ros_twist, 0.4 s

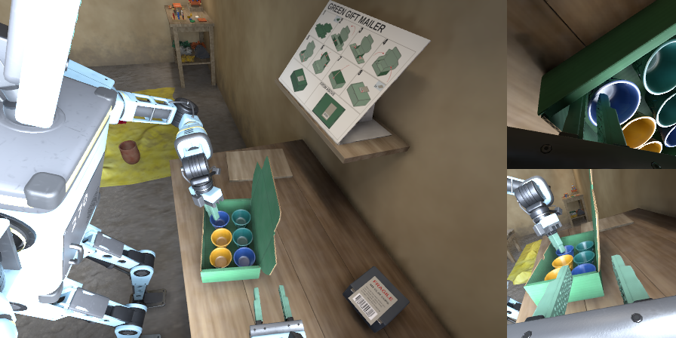R 546 -232 937, 0 99 -14, 100 0 0, 50. L 410 82 825, 21 -21 -95, 69 -66 30, 14. Base. Camera 445 -442 1553, 12 71 -69, 99 -11 6

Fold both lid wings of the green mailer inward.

right_twist: {linear: {x: 0.000, y: 0.000, z: 0.000}, angular: {x: 0.00, y: 0.00, z: 0.00}}
right_gripper: {position: 0.050}
left_twist: {linear: {x: 0.015, y: 0.021, z: 0.153}, angular: {x: -0.05, y: 0.06, z: 0.07}}
left_gripper: {position: 0.019}
cmd_vel: {linear: {x: 0.000, y: 0.000}, angular: {z: 0.000}}
